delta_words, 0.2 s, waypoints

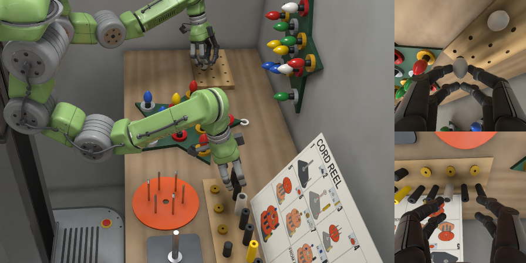R 150 907 833, 34 94 4, -12 0 99, 61, tips 18 -38 147, 18 38 147, -18 38 147, -18 -38 146. L 93 932 1395, 28 94 -20, 59 0 81, 23, tips 19 19 146, 18 -20 146, -18 -7 143, -18 8 142. Base. Camera 1879, 4 67 74, 100 -6 0

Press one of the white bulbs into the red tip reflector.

R near 1 open 1t500500500i500500500m500500500r500500500 L right 19 up 2 near 55 ccw 1 close 15t500491497i500512496m500501500r500500499 B500500500
